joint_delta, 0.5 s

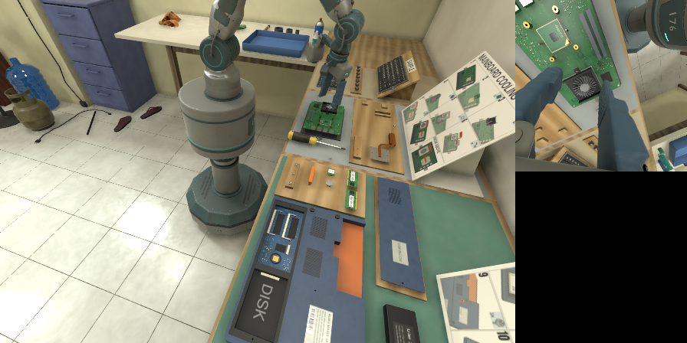R joints 13 18 117 10 52 -60, 454 -65 907, -9 16 -98, -63 75 18, 60. Torso joints 92. Base. Camera 321 -961 1360, -9 69 -72, 99 15 2

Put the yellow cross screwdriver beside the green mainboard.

R601493532629529906500 B500500500
